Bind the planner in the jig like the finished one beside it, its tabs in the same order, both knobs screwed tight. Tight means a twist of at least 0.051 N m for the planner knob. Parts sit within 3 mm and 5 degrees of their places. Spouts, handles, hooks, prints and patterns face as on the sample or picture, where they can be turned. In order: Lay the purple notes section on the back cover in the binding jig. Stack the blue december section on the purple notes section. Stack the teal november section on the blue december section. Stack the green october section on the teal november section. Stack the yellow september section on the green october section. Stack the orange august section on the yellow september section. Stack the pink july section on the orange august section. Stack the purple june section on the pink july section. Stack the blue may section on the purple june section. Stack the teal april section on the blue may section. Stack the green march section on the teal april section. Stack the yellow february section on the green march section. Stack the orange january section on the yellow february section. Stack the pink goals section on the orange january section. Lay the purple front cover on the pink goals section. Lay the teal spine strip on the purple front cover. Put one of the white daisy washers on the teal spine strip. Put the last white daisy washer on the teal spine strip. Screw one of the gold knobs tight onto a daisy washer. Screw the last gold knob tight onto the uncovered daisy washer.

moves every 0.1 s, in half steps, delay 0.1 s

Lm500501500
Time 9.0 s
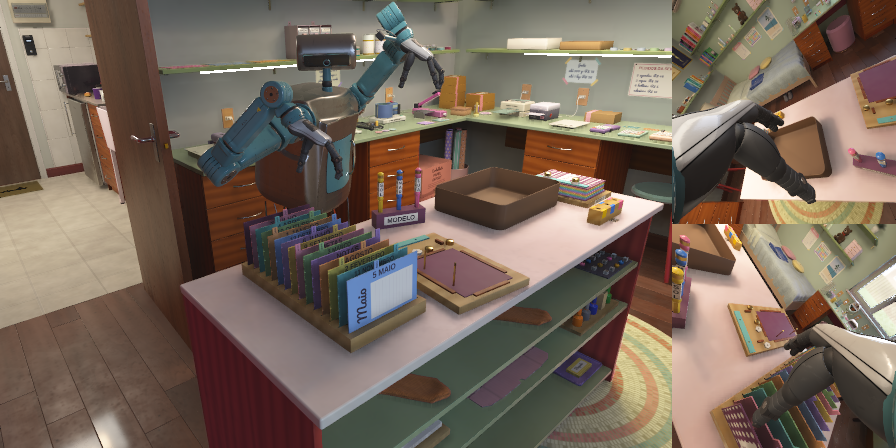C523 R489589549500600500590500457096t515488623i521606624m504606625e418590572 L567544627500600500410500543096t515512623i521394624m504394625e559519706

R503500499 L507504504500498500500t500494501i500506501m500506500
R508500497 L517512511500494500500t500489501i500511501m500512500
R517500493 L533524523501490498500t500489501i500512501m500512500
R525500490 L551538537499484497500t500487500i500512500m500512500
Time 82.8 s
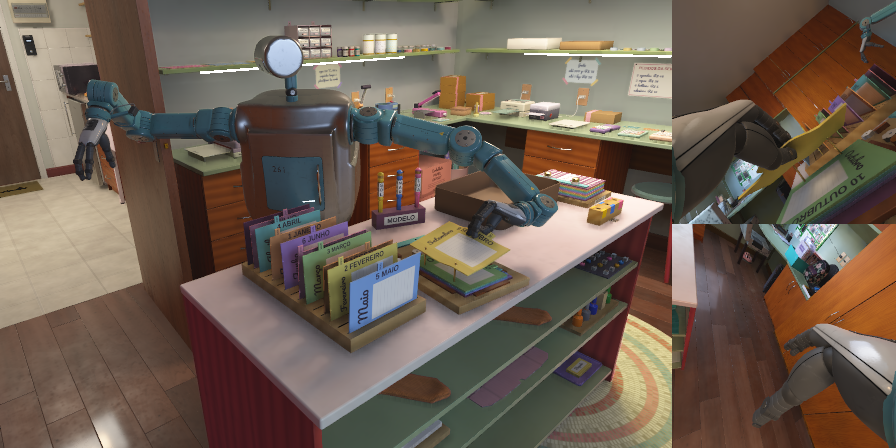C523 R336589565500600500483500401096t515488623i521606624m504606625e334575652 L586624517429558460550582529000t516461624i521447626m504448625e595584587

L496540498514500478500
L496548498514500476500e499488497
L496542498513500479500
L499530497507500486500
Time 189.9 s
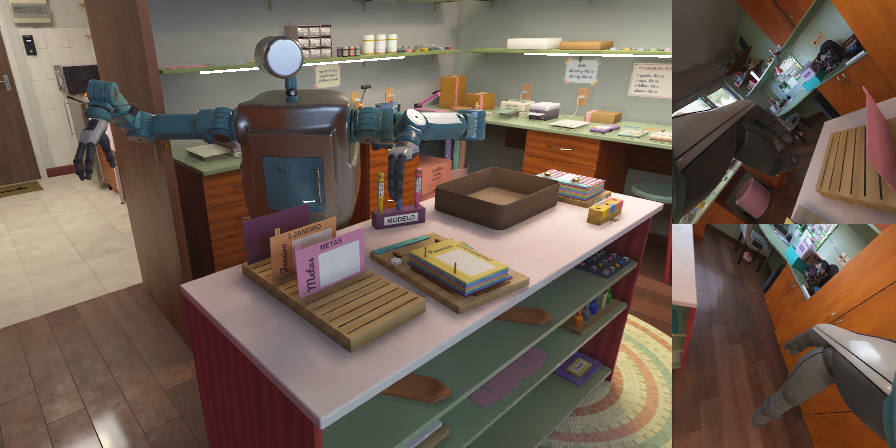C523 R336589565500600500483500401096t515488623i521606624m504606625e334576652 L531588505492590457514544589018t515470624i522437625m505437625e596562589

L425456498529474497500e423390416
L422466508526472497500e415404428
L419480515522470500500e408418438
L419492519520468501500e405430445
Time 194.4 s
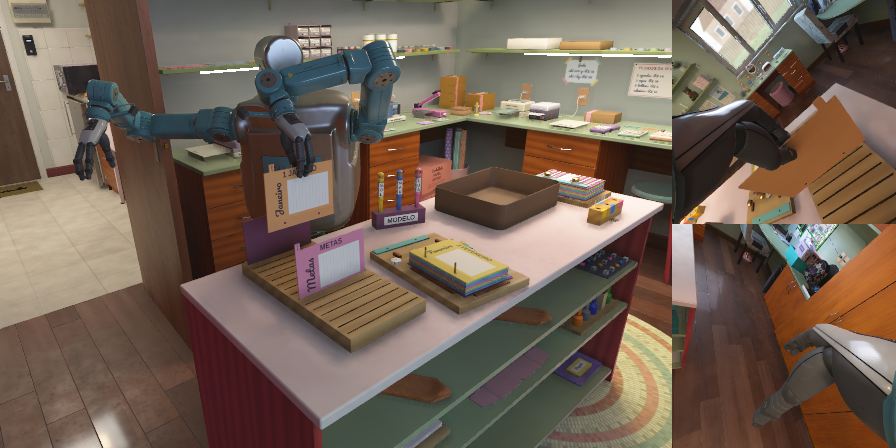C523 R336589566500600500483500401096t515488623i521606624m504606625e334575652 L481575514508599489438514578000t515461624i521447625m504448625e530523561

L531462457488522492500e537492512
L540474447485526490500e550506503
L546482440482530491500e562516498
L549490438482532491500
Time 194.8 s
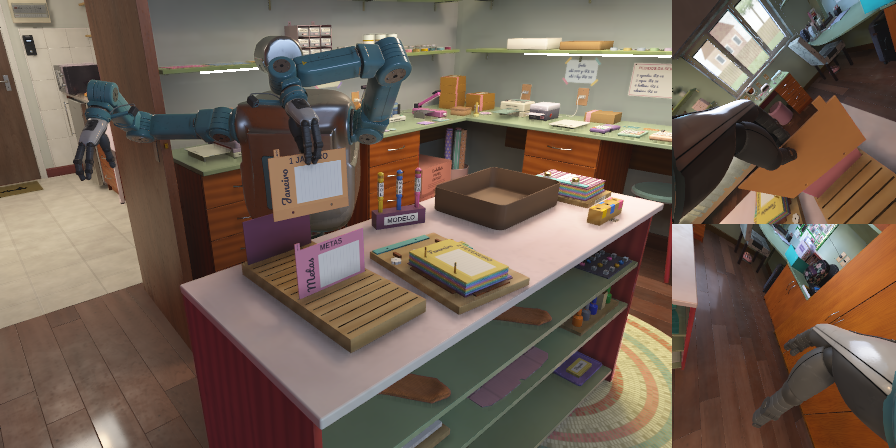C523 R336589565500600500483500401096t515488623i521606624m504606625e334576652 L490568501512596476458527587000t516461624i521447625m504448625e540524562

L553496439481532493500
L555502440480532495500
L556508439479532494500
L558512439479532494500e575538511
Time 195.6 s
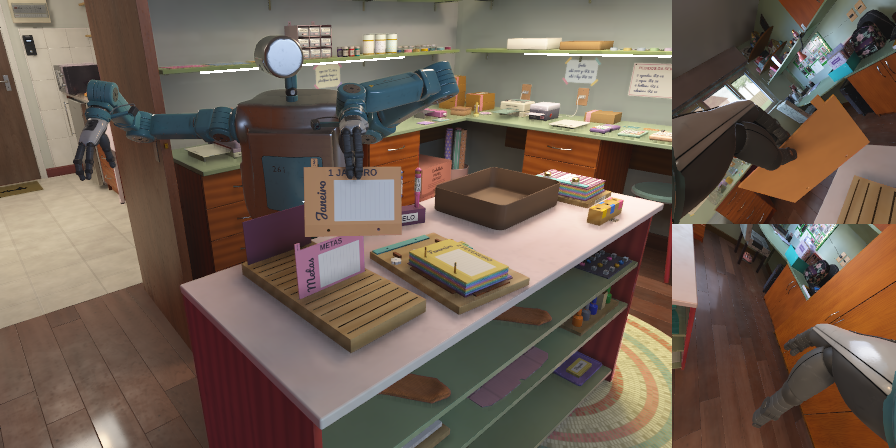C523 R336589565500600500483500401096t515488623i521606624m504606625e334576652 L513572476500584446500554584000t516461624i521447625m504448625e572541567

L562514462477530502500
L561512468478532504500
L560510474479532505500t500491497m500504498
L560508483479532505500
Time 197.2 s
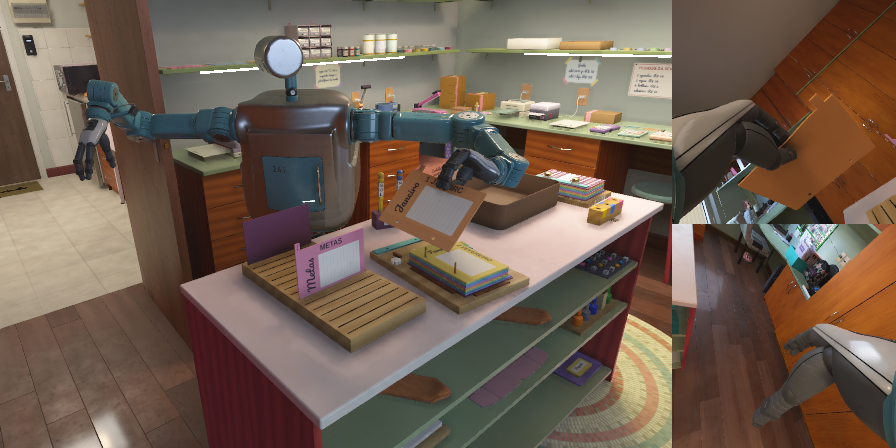C523 R336589565500600500483500401096t515488623i521606624m504606625e334575652 L562585492428544447536590526000t515461624i521447625m504448625e596573589

L553566567497516505500
L552570566498512504500
L549574563
L546574555
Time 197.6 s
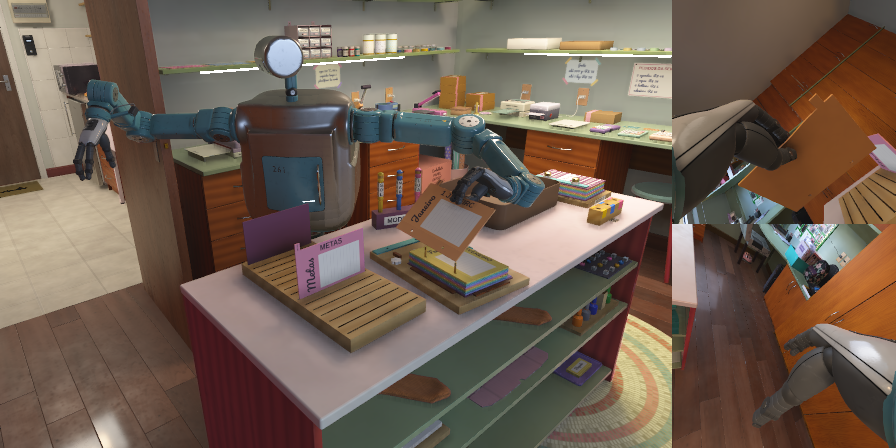C523 R336589565500600500483500401096t515488623i521606624m504606625e334575652 L573599506422541452535591521000t515461624i521447625m504448625e598577592

L540568545504500497500
L532560534505500494500
L526552524505500489500
L520544517506500488500
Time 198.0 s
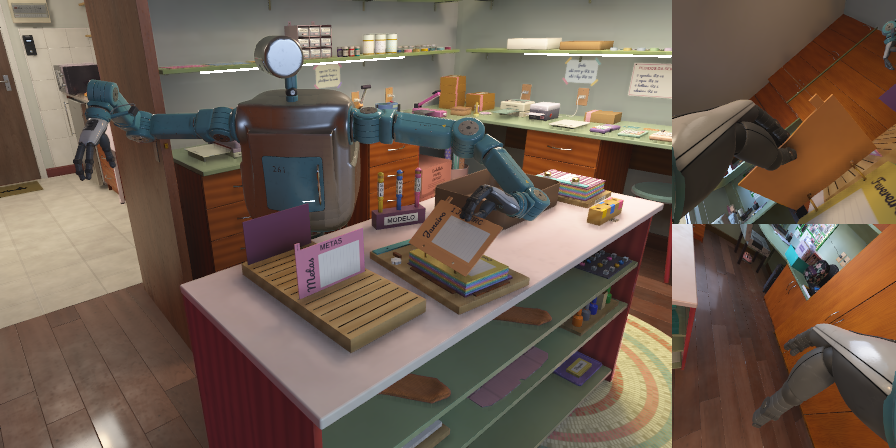C523 R336589565500600500483500401096t515488623i521606624m504606625e334575652 L582614515425547453540588524000t515461624i521447625m504448625e597580592

L516538513508500488500
L513532509507500490500t499490496i500505498
L511524505506500492500
L507514504
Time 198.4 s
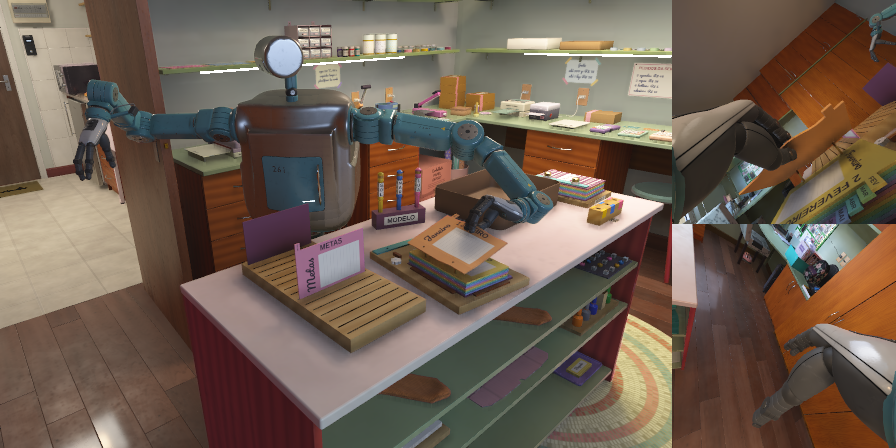C523 R336589565500600500483500401096t515488623i521606624m504606625e334575652 L584620517428553456545585528000t515461624i521448625m504448625e597581591

L504506502501500498500
hold
hold
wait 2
L499500497500498500500
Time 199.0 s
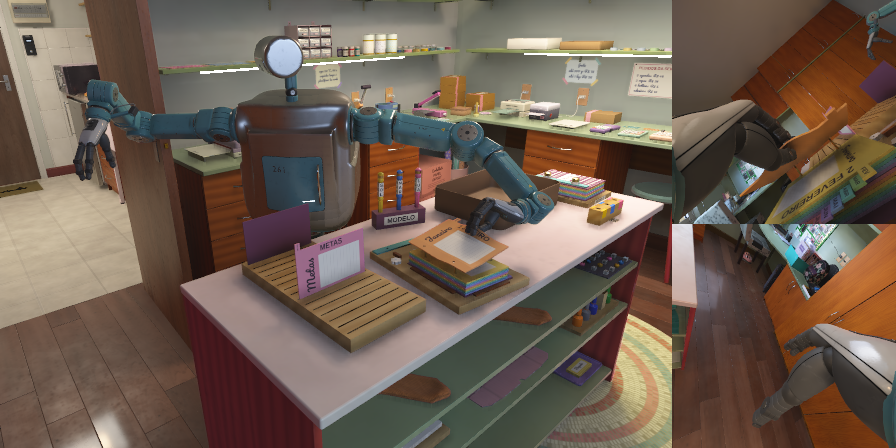C523 R336589565500600500483500401096t515488623i521606624m504606625e334575652 L585621517429554456546584529000t515461624i521448625m504448625e597581591

L501500498
L502500501
L504500502
L505500503
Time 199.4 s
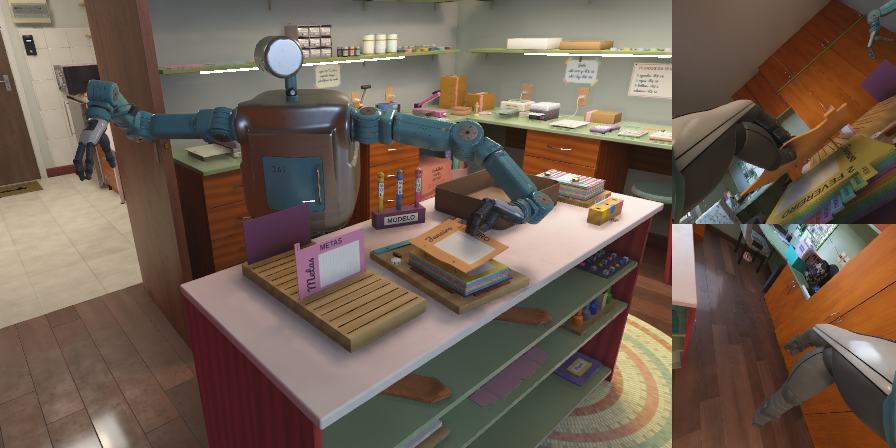C523 R336589565500600500483500401096t515488623i521606624m504606625e334575652 L585621517429554455546584529000t515461624i521448625m504448625e597581591

L505500503
L504500502
L504500502
L504502502
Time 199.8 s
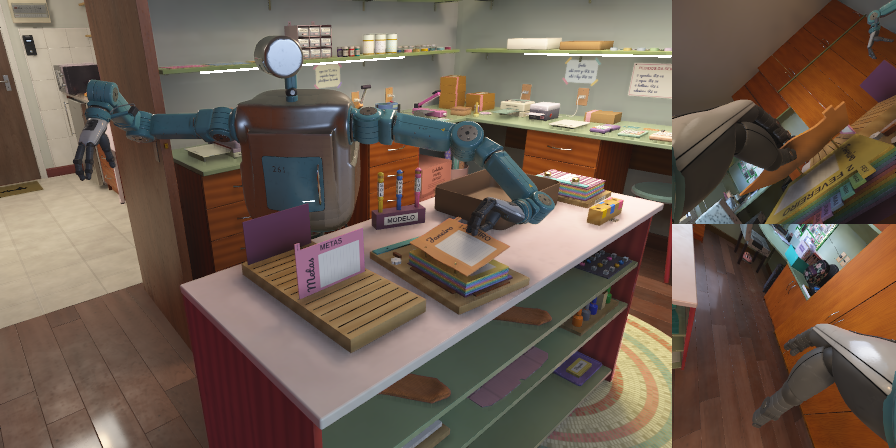C523 R336589565500600500483500401096t515488623i521606624m504606625e334575652 L586621517429554455546584529000t515461624i521448625m504448625e597581591

L504506502
L502510501501500498500
L502512501502500496500
L500518500505500491500
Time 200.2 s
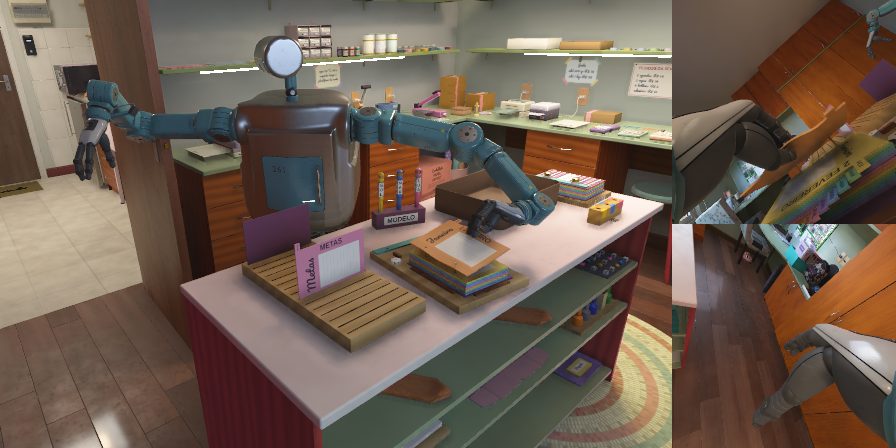C523 R336589565500600500483500401096t515488623i521606624m504606625e334575652 L586623517429555456547583529000t515461624i521448625m504448625e596582590

L498522499508500488500
L498524499509500487500
L498524499507498486500
L498520499506500488500t500490497m500505497
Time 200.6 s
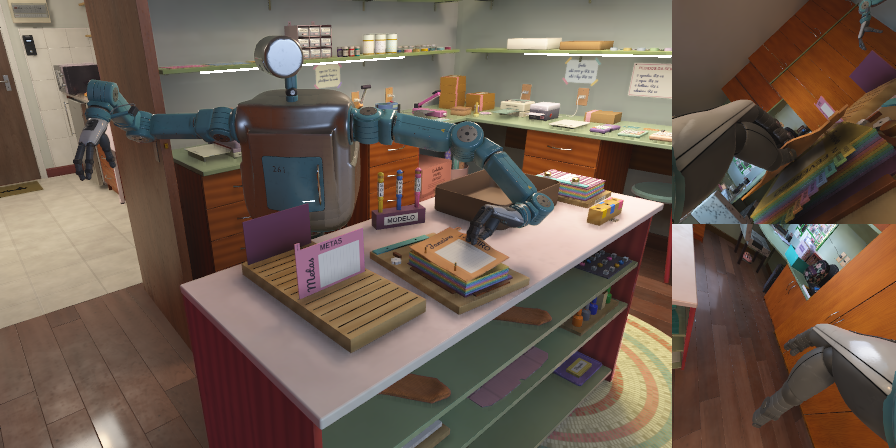C523 R336589565500600500483500401096t515488623i521606624m504606625e334575652 L586628517435564459554577534000t515461624i521448625m504448625e597581591

L498514499506500492500
hold
L500502500501500498500
hold
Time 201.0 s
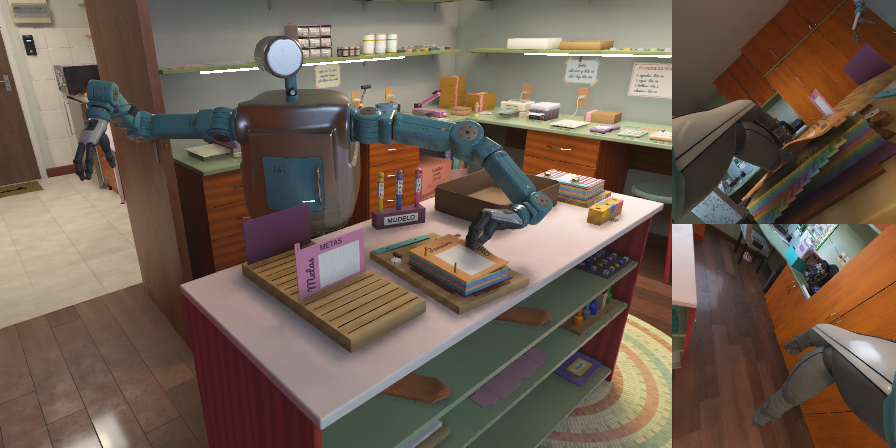C523 R336589565500600500483500401096t515488623i521606624m504606625e334575652 L586630517438568461557574536000t515462624i521448625m503448625e597581591

hold
Lt500495498i500502499m501502499
Lt499500500i500501500m500501500
Lt500501500i500499500m500499500
Lt500501500i500498500m499498500
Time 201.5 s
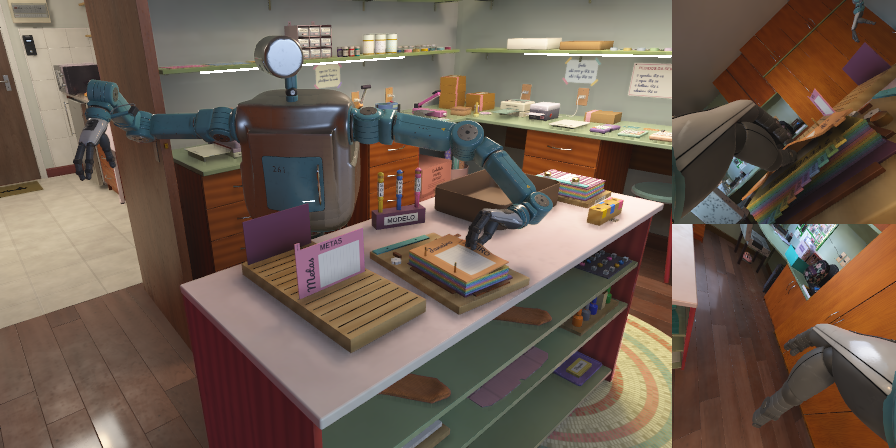C523 R336589565500600500483500401096t515488623i521606624m504606625e334575652 L586630517438568460557574536001t514464624i522448625m504448625e597581591

Lt500501500i500497500m500497500
Lt500502499i500496500m500496500
Lt500507499i500492500m500491500
Lt500507500i500492501
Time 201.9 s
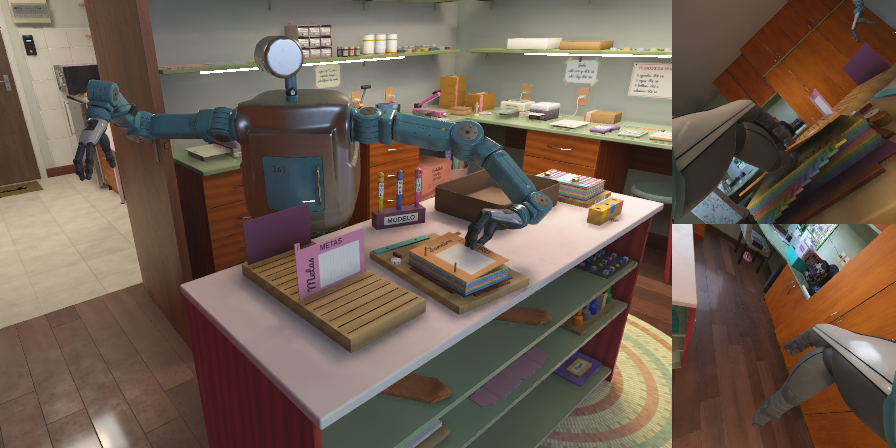C523 R336589565500600500483500401096t515488623i521606624m504606625e334575652 L586630517438568460557574536007t515466624i521443625m503443625e597581591

Lt500505501m500493501
hold
Lm501499500
Lt501502500
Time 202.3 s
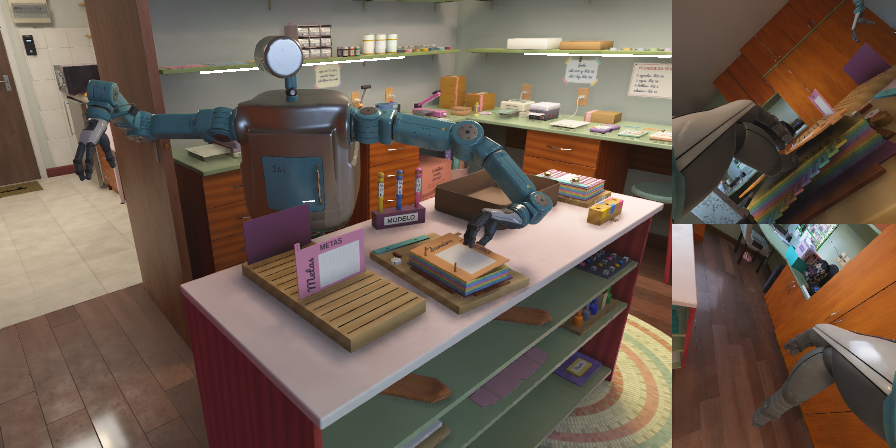C523 R336589566500600500483500401096t515488623i521606624m504606625e334575652 L586630517438568460557574536017t515470624i522437626m504437626e597581591

L505500503
L513498509t501503500
L526498515
L536498523
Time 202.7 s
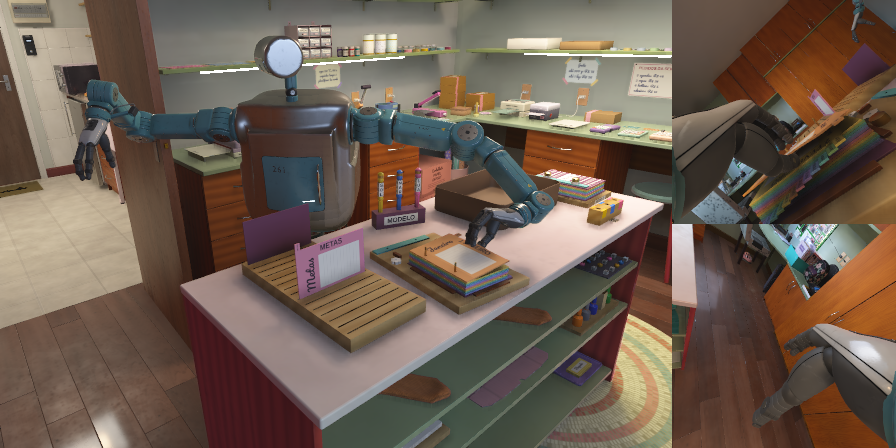C523 R336589565500600500483500401096t515488623i521606624m504606625e334575652 L589630519438568460557574536019t515472624i522437626m504437625e597581591

L529496517500496500500
L507490504499490502500t500498500
L484484492499480502500
L465478480499472502500
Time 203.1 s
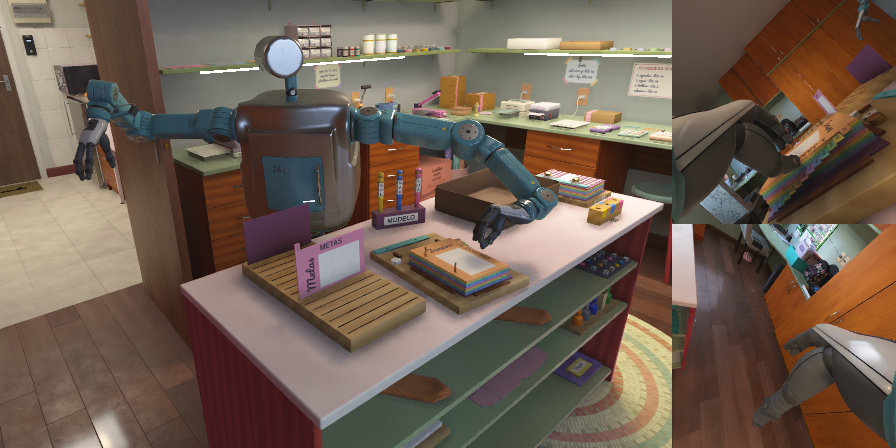C523 R336589565500600500483500401096t515488623i521606624m504606625e334575652 L591628520441567455554574540018t516471624i522437626m504437625e599579597

L451470473497466501500
L443464471497462501500
L438460471500460500500e510488577
L435458469503462499500e504498563
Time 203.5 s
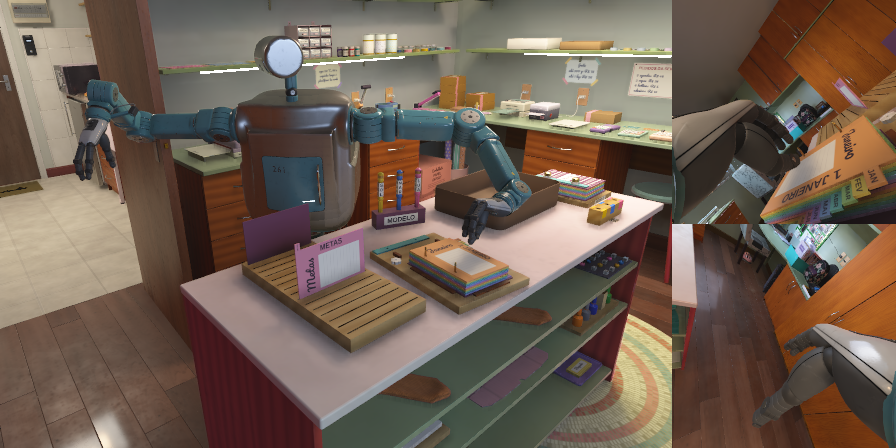C523 R336589566500600500483500401096t515488623i521606624m504606625e334575652 L578620513457567439539574554018t516470624i522437626m504437625e602574614

L431456467506462496500
L428456466510464494500
L426456469515466492500
L425458471520470492500
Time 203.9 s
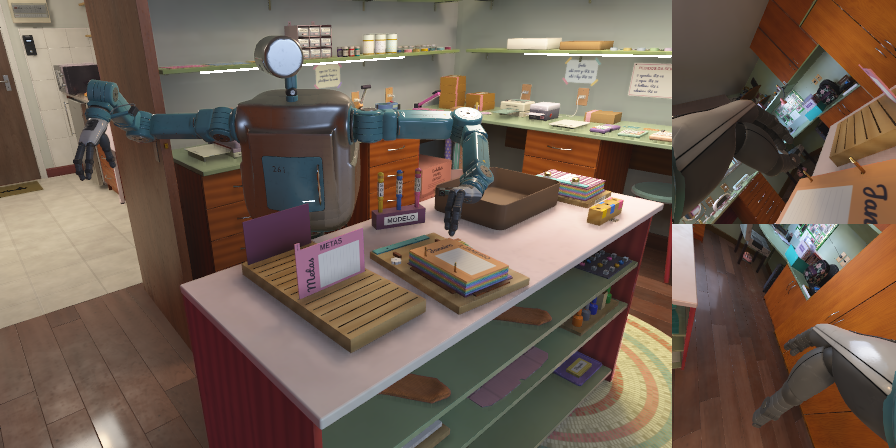C523 R336589566500600500483500401096t515488623i521606624m504606625e334575652 L565612506474573436527569567017t516470624i522437626m504437625e602577620

L428460470524470492500e498518452
L431460467524470492500e494486423
L433460468523470494500
L436462472524470497500
